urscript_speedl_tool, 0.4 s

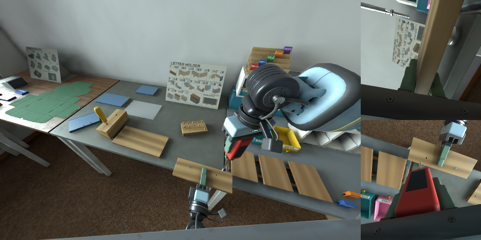R 174 328 211, 1 100 -1, -97 0 -24, 42. L 105 537 216, 27 -1 96, 0 100 1, 16. Base. Head -3 45. Camera 1345, 0 70 71, 100 0 0

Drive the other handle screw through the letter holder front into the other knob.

speedl(in_tool([0.000, 0.000, 0.000, 0.00, 0.00, 0.00]), a=5) # right
rq_move(181) # right
speedl(in_tool([0.009, 0.027, 0.068, 0.02, -0.05, -0.01]), a=5) # left
rq_move(255) # left
set_base([0.000, 0.000, 0.000])
set_head([0.00, 0.00])
